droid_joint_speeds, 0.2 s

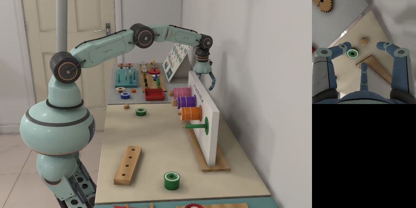R joints -20 62 39 -4 73 89, 657 231 110, 4 -2 -100, 36 -93 3, 70, tips 0 -43 146, 37 21 146, -37 22 146. Torso joints 306. Base. Camera 259 -1467 729, 8 92 -38, 100 -8 1

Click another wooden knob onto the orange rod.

[0.09, 0.24, -0.21, 0.12, 0.10, 0.26, 0.50, 0.000, 0.000, 0.000, 0.000, 0.000, 0.000, 0.000, 0.000, 0.000, 0.000, 0.000, 0.000, 0.00]
